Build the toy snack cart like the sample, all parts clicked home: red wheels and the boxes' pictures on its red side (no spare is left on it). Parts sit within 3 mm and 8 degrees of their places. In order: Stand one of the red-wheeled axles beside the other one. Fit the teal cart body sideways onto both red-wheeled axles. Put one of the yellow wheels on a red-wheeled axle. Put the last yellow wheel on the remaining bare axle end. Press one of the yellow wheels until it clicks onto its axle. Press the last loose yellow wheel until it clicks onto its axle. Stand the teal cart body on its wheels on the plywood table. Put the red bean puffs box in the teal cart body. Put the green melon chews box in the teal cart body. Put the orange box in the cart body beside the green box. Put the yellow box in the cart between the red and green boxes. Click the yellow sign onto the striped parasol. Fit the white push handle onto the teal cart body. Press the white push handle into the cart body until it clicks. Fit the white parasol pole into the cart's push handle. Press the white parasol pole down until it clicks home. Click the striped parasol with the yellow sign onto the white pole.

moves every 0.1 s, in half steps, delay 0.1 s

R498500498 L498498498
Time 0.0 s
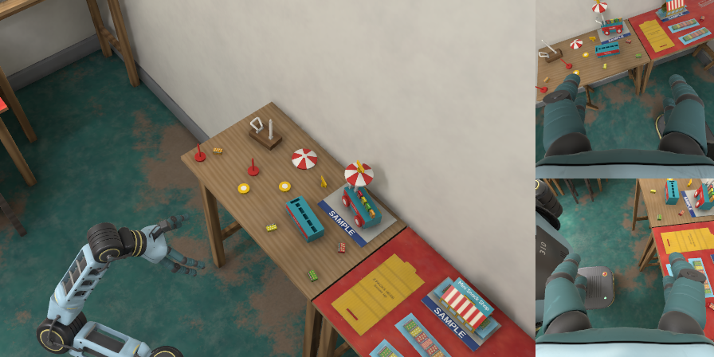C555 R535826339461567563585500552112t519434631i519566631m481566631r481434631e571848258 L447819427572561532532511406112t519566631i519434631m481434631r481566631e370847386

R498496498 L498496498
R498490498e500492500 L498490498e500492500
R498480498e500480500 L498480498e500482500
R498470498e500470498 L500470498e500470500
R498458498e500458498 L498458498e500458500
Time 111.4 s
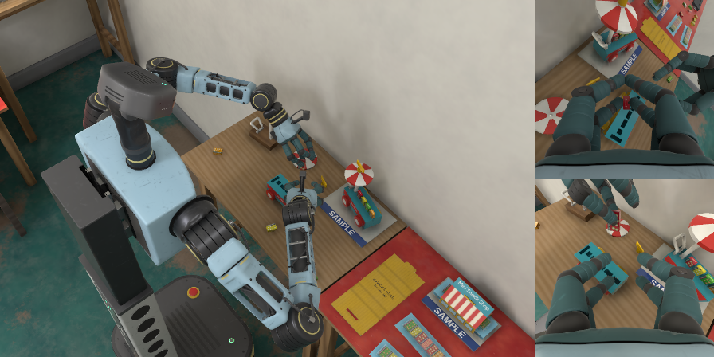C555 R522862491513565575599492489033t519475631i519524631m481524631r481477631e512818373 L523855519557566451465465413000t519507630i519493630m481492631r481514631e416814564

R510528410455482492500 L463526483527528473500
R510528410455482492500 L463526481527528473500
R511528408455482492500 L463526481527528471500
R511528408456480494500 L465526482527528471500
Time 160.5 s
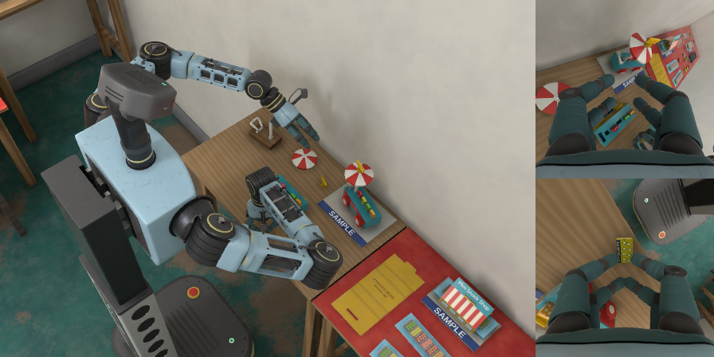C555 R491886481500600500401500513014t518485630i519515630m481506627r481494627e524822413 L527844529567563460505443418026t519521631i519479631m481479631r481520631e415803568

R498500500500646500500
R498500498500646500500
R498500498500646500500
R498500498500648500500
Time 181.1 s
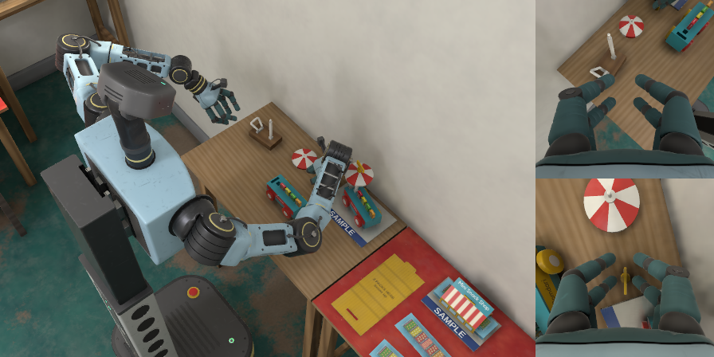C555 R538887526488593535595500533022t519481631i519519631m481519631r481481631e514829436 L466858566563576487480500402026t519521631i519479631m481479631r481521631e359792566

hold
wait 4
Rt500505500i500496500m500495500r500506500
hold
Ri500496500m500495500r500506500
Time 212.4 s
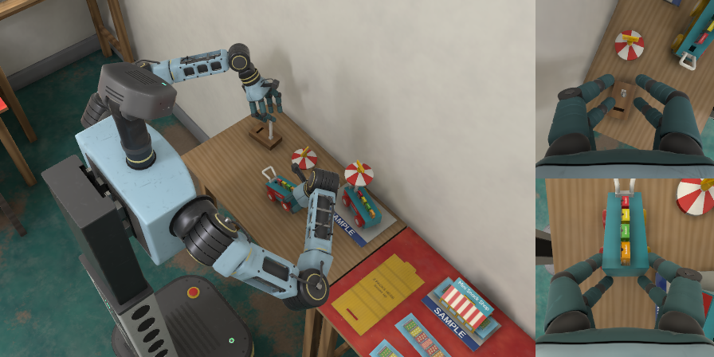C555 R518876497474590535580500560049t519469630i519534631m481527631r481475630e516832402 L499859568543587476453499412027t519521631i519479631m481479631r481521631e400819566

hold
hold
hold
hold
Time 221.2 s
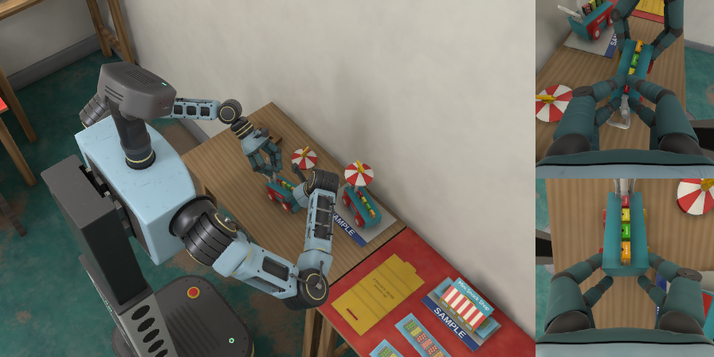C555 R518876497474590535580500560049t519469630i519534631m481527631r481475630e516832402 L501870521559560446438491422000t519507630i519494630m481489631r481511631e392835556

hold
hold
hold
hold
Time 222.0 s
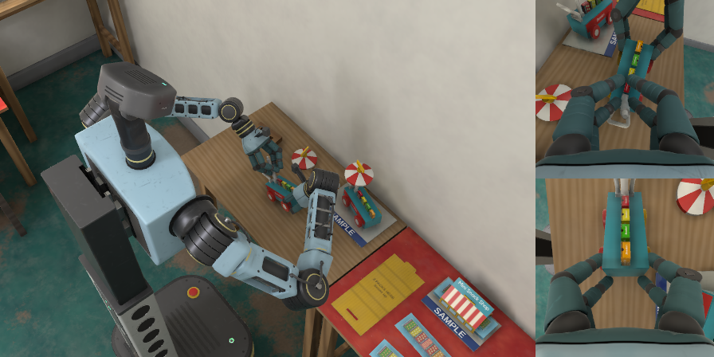C555 R518876497474590535580500560049t519469630i519534631m481527631r481475630e516832402 L500867522558561446438490422009t519513631i519488631m481487631r481514631e391834557

L477440528t500506500
Ri501453478m501460479r501539479 L483454521i500496500m500497500r500502500
Ri501453478m501460479r501539479
Ri501453478m501460479r501539479
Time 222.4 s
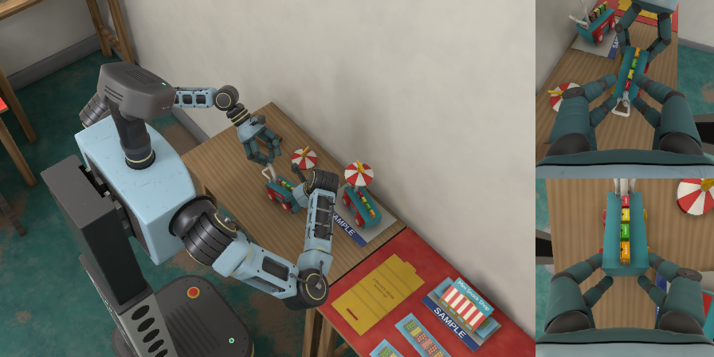C555 R518876497474590535580500560049t519469630i519534631m481527631r481475630e516832402 L497860526558561446438491422022t519519631i519481631m481481631r481519631e389831559

Ri501453478m501460479r501539479
Ri501453478m501460479r501539479
Ri501453478m501460479r501539479
Ri501453478m501460479r501539479
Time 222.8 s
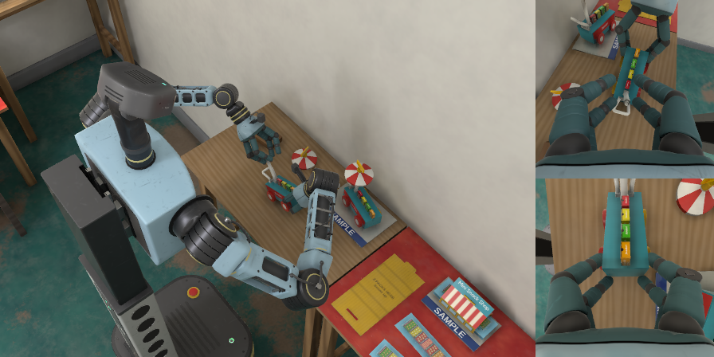C555 R518876497474590535580500560049t519469630i519534631m481527631r481475630e516832402 L497859526558561446438490422022t519519631i519481631m481481631r481519631e388830560

Ri501453478m501460479r501539479
Ri501453478m501460479r501539479
Ri501453478m501460479r501539479
Ri501453478m501460479r501539479
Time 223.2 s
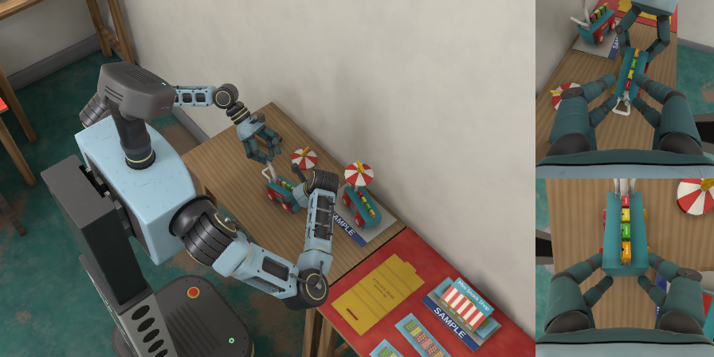C555 R518876497474590535580500560049t519469630i519534631m481527631r481475630e516832402 L497859526558561446438490422022t519519631i519481631m481481631r481519631e388830560

Ri501453478m501460479r501539479
Ri501453478m501460479r501539479
Ri501453478m501460479r501539479
Ri501453478m501460479r501539479 Lt500495500i500506500m500505500r500495500
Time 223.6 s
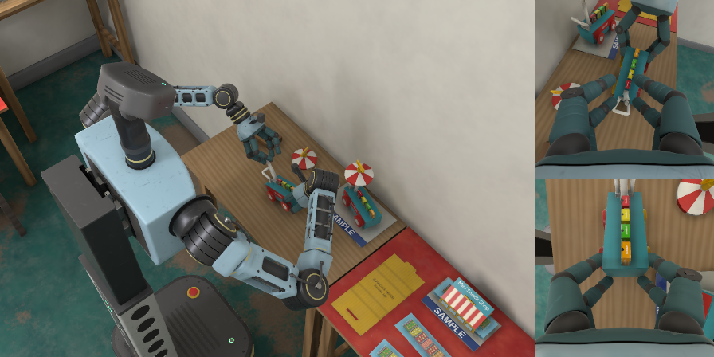C555 R518876497474590535580500560049t519469630i519534631m481527631r481475630e516832402 L497859526558561446438490422022t519519631i519481631m481481631r481519631e388830560

Ri501453478m501460479r501539479 L495498497
Ri501453478m501460479r501539479 L493498494t500495500m500505500r500495500
Ri501453478m501460479r501539479 Lt500495500i500506500m500505500r500495500
Ri501453478m501460479r501539479 Lt500495500i500506500m500505500r500495500
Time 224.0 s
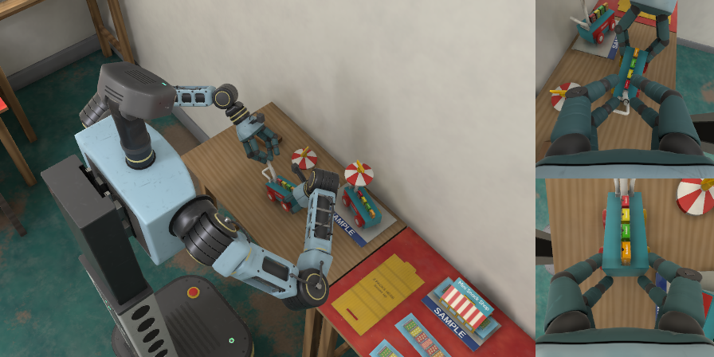C555 R518876497474590535580500560049t519469630i519534631m481527631r481475630e516832402 L497859526558561446438490422011t519513631i519487631m481486631r481514631e388830560

Ri501453478m501460479r501539479 L501498496t500495500i500506500m500505500r500495500
Ri501453478m501460479r501539479 L505498497t500495500i500506500m500505500r500495500
Ri501453478m501460479r501539479 L508498494t500495500i500505500m500505500r500495500
Ri501453478m501460479r501539479 L510502492t500496498i500506497m500506497r500494497
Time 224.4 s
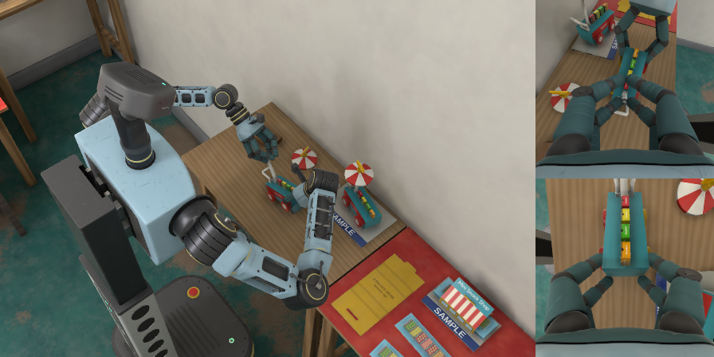C555 R518876497474590535580500560049t519469630i519534631m481527631r481475630e516832402 L497859525558561446438490422000t519508631i519493632m481490632r481510632e389831560

Ri501453478m501460479r501539479 L511508488t500486491i500523486m500524486r500477486
Ri501453478m501460479r501539479 L511516488t500481488i500529479m500531479r500470480
Ri501453478m501460479r501539479 L511522486t500488493i500520488m500522488r500479488e515506497
Ri501453478m501460479r501539479 L511528486t500495498i500510495m500512495r500489495
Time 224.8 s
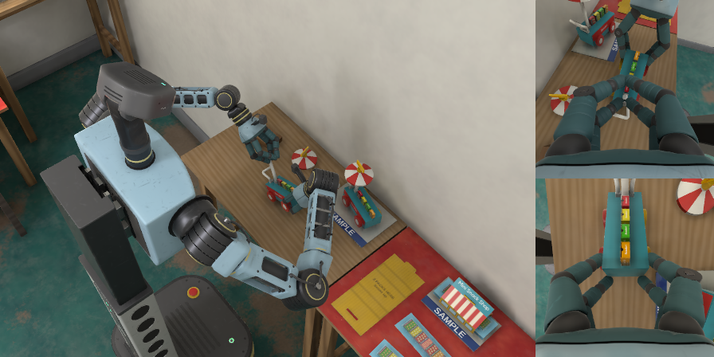C555 R518876496474590535580500560049t519469630i519534631m481527631r481475630e516832402 L499859524559561446438491422000t519505629i519495630m481492630r481508630e390831559

Ri501453478m501460479r501539479 L509528486t500502500i500500499m500503499r500497499
Ri501453479m502460479r501539479
Ri502453479m502460479r502539479 Lt500501500m500504499r500496500
Ri502453478m502460479r502539479 Li500501499
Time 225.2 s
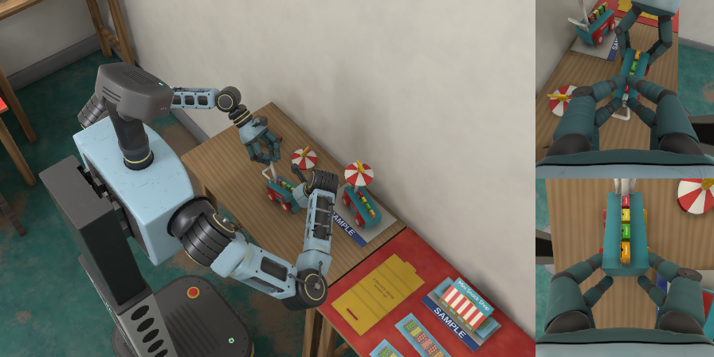C555 R518876496474590535580500560049t519469630i519534631m481527631r481475630e516832402 L500862523558561446438491422000t519508630i519494630m481489631r481511631e392832559

Ri502453478m502460479r502539479 Lt500496498i500506497m500511496r500489496
Ri502453478m502460479r502539479 Lt500495498i500508496m500512495r500487495
Ri502453478m502460479r502539479 Lt500494498i500509496m500513495r500487495
Ri502453478m502460479r502539479 Lt500500501i500501500m500505498r500495498
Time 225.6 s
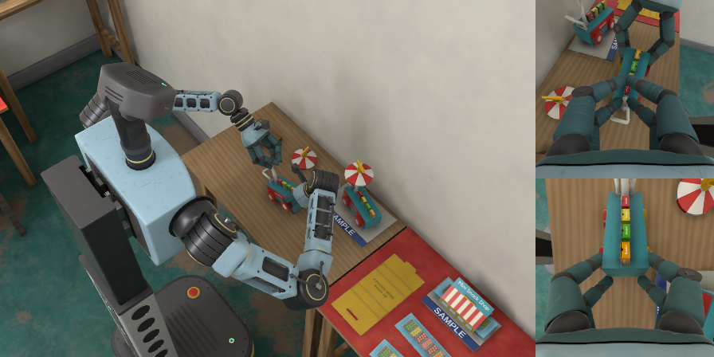C555 R518876496474590535580500560049t519469630i519534631m481527631r481475630e516832402 L500863523558561446438491422000t519507629i519495629m481490631r481510631e392832559

Ri502453478m502460479r502539479
Ri502453478m502460479r502539479 L501504496
Ri502453478m502460479r502539479 L504510493t500499499
Ri502453478m502460479r502539479 L504512493t500490495i500515492m500519491r500481491
Ri502453478m502460479r502539479 Lt500489494i500517491m500520490r500480490
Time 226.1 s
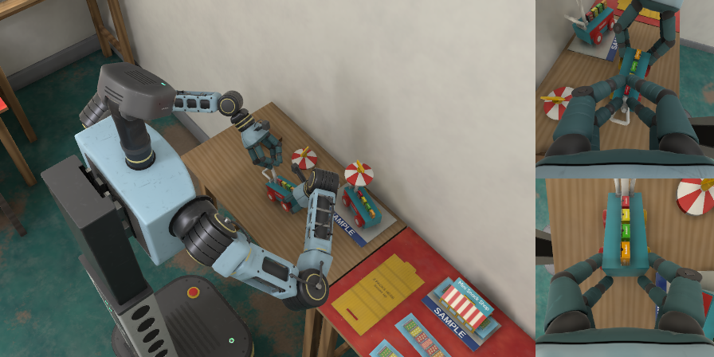C555 R518876496474590535580500560049t519469630i519534631m481527631r481475630e516832402 L501864522558561446438490422000t519507630i519495630m481491630r481509630e392832558

Ri502453478m502460479r502539479 Lt500493497i500511495m500514494r500486494
Ri502453478m502460479r502539479 Lt500501500i500500499m500503499r500497499
Ri502453478m502460479r502539479 Li500499500r500501500
Ri502453478m502460479r502539479 Lt500501500m500501500
Ri502453478m502460479r502539479 Lt500501501i500499501m500502501r500503501
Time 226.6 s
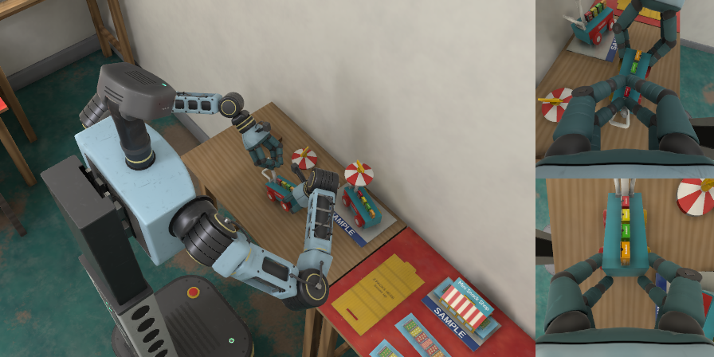C555 R518876497474590535580500561049t519469630i519534631m481527631r481475630e516832402 L501864522558561446438490422000t519508630i519494630m481493630r481508630e392833558

Ri502453478m502460479r502539479 L496500501m500497501
Ri502453478m502460479r502539479 L496498501t500500501i500500501
Ri502453478m502460479r502539479 Lt500498501i500501501m500498500
Ri502453478m502460479r502539479 Lt500497501
Ri502453478m502460479r502539479 Lt500497499i500502499m500503499r500498499
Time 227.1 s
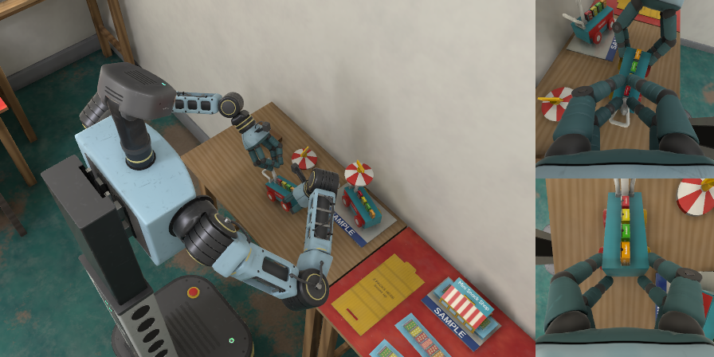C555 R518876497474590535580500561049t519469630i519534631m481527631r481475630e516832402 L501864522558561446438490422000t519508631i519493631m481490631r481510631e392833558

Ri502453478m502460479r502539479 Lt500485490i500523485m500526485r500475486
Ri502453478m502460479r502539479 Lt500473479i500539465m500542466r500459467
Ri502453478m502460479r502539479 Lt500474480i500539464m500542464r500459465
R500500498i502453478m502460479r502539479 Lt500480486i500532474m500531475r500470476
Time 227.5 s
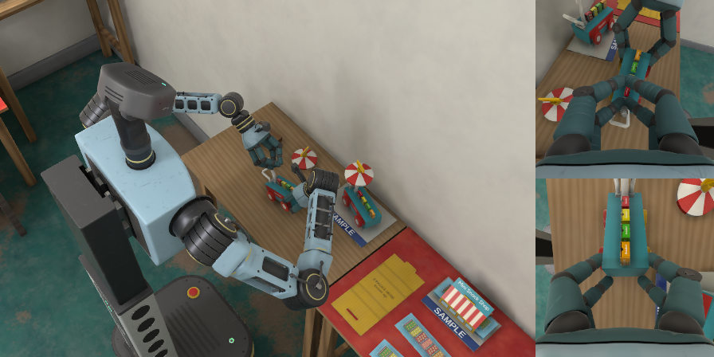C555 R518876497473590535579500561049t519469630i519534631m481527631r481475630e516832402 L501864521558561446438490422000t519505629i519496629m481496629r481504629e392833558

Ri502453478m502460479r502539479 Lt500486491i500526481m500525482r500476483
Ri502453478m502460479r502539479 Lt500490493i500520486m500519486r500482487
Ri502453478m502460479r502539479 L495498503t500503499i500502496m500503496r500498496
Ri502453478m502460479r502539479 L498490502t500515502i500484502m500486501r500514501
Ri502453478m502460479r502539479 L498476500t500518503i500479503m500482503r500518503
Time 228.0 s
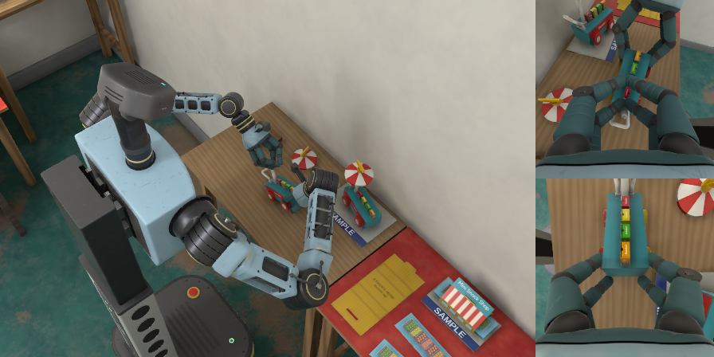C555 R518876497473590535579500561049t519468630i519534631m481527631r481475630e516832403 L501864522558561446438490422000t519508628i519495628m481494629r481506628e392833558

Ri502453478m502460479r502539479 L498474498t500514503i500482503m500483503r500517503
Ri502453478m502460479r502539479 Lt500506501i500490502m500490502r500510502
Ri502453478m502460479r502539479 Lt500500501i500497500m500497500r500503500
Ri502453478m502460479r502539479 Lt500499500i500500501
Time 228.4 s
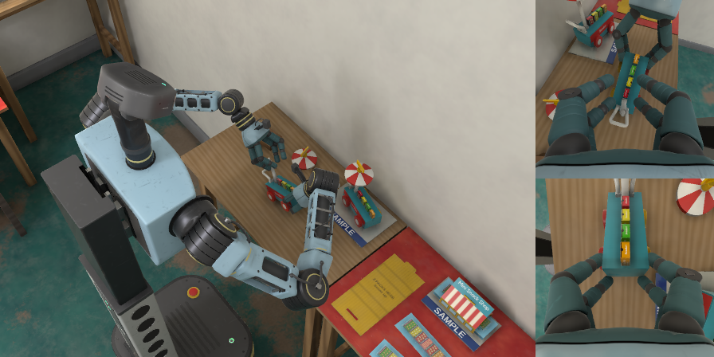C555 R518876497474590535580500560049t519469630i519534631m481527631r481475630e516832402 L501861522558561446438491422030t519523631i519477631m481477631r481523631e393832559

Ri502453478m502460479r502539479 Lt500498500i500501500m500501500r500499500
Ri502453478m502460479r502539479 Lm500501500r500498500
Ri502453478m502460479r502539479 Li500501500m500501500
Ri502453478m502460479r502539479 Lt500499500i500501500m500501500
Ri502453478m502460479r502539479 Lm500501500
Ri502453478m502460479r502539479 Li500501500
Ri502453478m502460479r502539479 Lt500499500i500501500m500501500r500499500
Ri502453478m502460479r502539479 Li500501500
Ri502453478m502460479r502539479
Ri502453478m502460479r502539479
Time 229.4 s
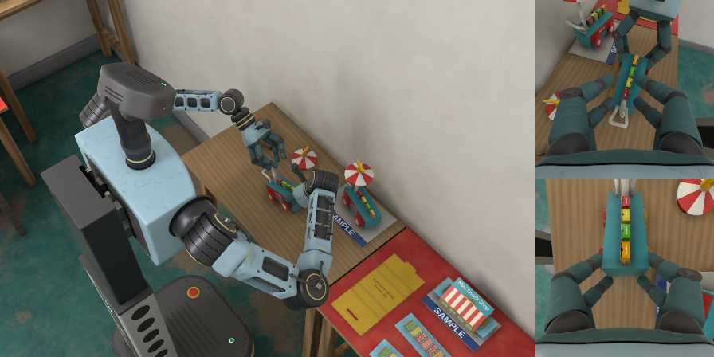C555 R518876497474590535580500560049t519469630i519534631m481527631r481475630e516832402 L501861521558561446438490422025t519520631i519480631m481480631r481520631e393832559

Ri502453478m502460479r502539479 L498498500t500499500i500502500m500501500r500499500
Ri502453478m502460479r502539479 L505492507501492506500t500497499i500505499m500505499r500496499
Ri502453478m502460479r502539479 L513486515502480517500t500499500i500501500m500501500r500500501
Ri502453478m502460479r502539479 L521478523503468525500r500500501
Ri502453478m502460479r502539479 L526474529502462529500
Ri502453478m502460479r502539479 L526474529504460530500
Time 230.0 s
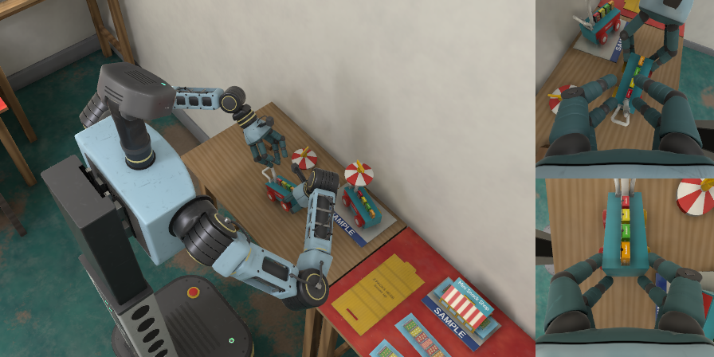C555 R518876497474590535580500560049t519469630i519534631m481527631r481475630e516832402 L503859524558567453448486416021t519519631i519482631m481481631r481519631e397830560

Ri502453478m502460479r502539479 L526474529504460530500
Ri502453478m502460479r502539479 L528478531504460530500
Ri502453478m502460478r502539478 L528482531504460530500
Ri502453478m502460478r502539478 L529488533504458528500
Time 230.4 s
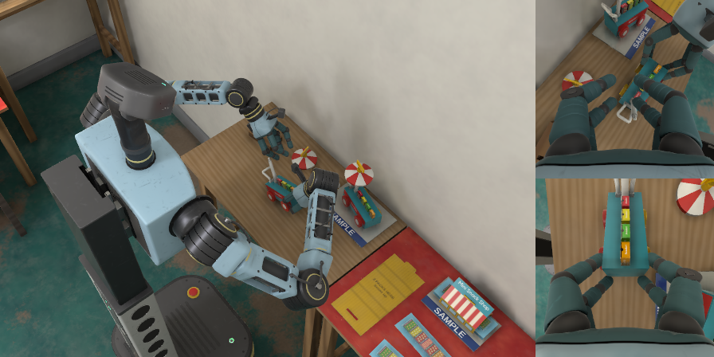C555 R518876497474590535580500560049t519469630i519534631m481527631r481475630e516832402 L508855529555577466471480407022t519519631i519481631m481481631r481519632e405827561

Ri502453478m502460479r502539479 L529492533505456524500
Ri502453478m502460479r502539479 L530496531506454520500
Ri502453478m502460479r502539479 L529496533507452516500
Ri502453478m502460478r502539478 L529496533509452516500
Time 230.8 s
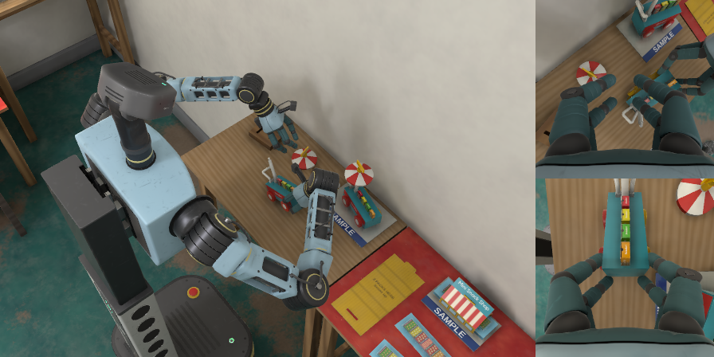C555 R518876497474590535580500560049t519469630i519534631m481527631r481475630e516832402 L513855535550585481497480402022t519519631i519481631m481481631r481519632e413825559

Ri502453478m502460478r502539478 L529498533509452516500
Ri502453478m502460479r502539479 L528504529509454516500
Ri502453478m502460479r502539479 L525514526509454514500
Ri502453478m502460479r502539479 L521524523510452510500
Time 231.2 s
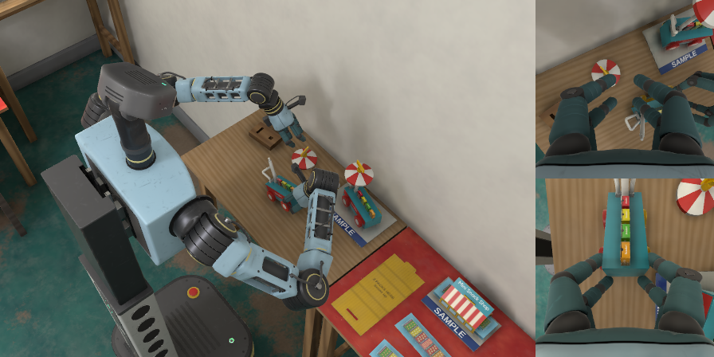C555 R518876497474590535580500560049t519469630i519534631m481527631r481475630e516832402 L519855542544590499528486405022t519519631i519481631m481481631r481519632e421823557

Ri502453478m502460478r502539478 L520530521511452507500
Ri502453478m502460478r502539478 L518534519512452503500e534500477
Ri502453478m502460479r502539479 L516536518514452501500
Ri502453478m502460479r502539479 L516538518514452501500
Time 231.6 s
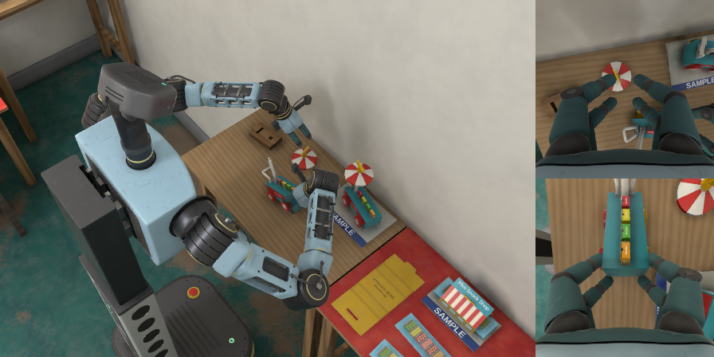C555 R518876497474590535580500560049t519469630i519534631m481527631r481475630e516832402 L522860545539591514550492414022t519519631i519481631m481481631r481519632e427823553

Ri502453478m502460479r502539479 L516538518515452499500
Ri502453478m502460478r502539478 L518538520515452499500
Ri502453478m502460478r502539478 L516536518515452499500
Ri502453478m502460478r502539478 L513528515510462500500
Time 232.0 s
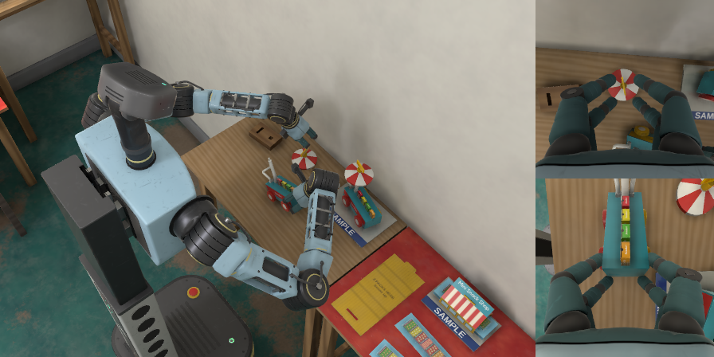C555 R518876497474590535580500560049t519469630i519534631m481527631r481475630e516832402 L525867549533589530571498430022t519519631i519481631m481481631r481519632e433824547

Ri502453478m502460479r502539479 L506516508
Ri502453478m502460479r502539479
Ri502453478m502460478r502539478
Ri502453478m502460478r502539478
